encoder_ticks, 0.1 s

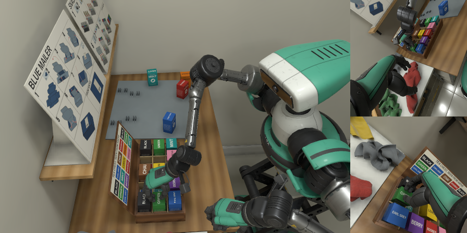R joints 126 0 -116 85 79 -66 94, 556 101 116, 0 1 -100, 100 -9 0, 13, tips 15 33 124, 24 61 125, 6 61 126, -10 40 66, -21 39 60. L joints 113 101 -74 130 111 -76 -7, 376 297 243, 0 0 -100, -77 64 0, 60, tips 15 -9 125, 24 -84 126, 6 -84 125, -10 -40 66, -21 -39 59. Torso joints 191. Base. Camera 571 683 1026, -10 -73 -68, -99 14 -1
3480,2053,728,3017,2942,1295,3123,13,15,33,124,24,61,125,6,61,126,-10,40,66,-21,39,60,3334,3193,1204,3530,3316,1188,1968,60,15,-9,125,24,-84,126,6,-84,125,-10,-40,66,-21,-39,59,191,0,0,2048

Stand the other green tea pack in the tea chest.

3481,2057,727,3025,2941,1294,3127,14,15,33,124,24,60,125,6,61,126,-10,40,67,-21,39,59,3334,3192,1204,3530,3316,1188,1969,60,15,-9,125,24,-84,126,6,-83,125,-10,-40,65,-21,-39,59,191,0,0,2048
